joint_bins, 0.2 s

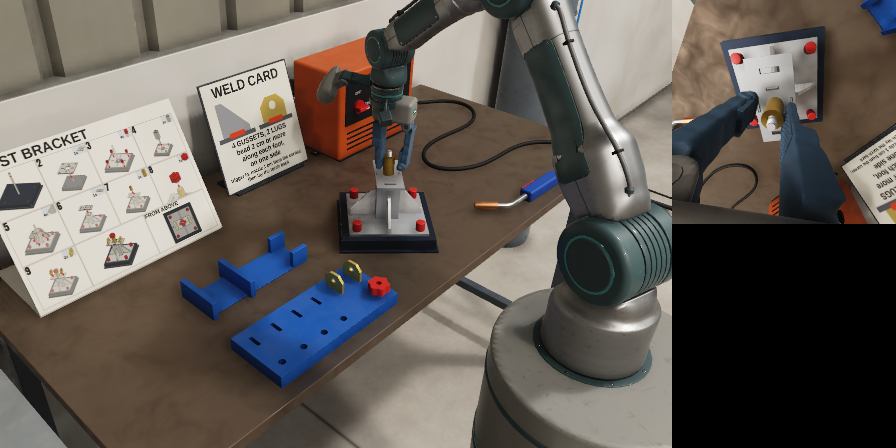R joints 0 34 93 0 53 52, 617 4 982, 0 0 -100, 78 62 0, 33. Torso joints 187. Base. Camera -409 708 1640, 72 -42 -55, -49 -87 1

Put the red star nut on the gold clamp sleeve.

128 126 127 128 131 128 93 128 128 128 128
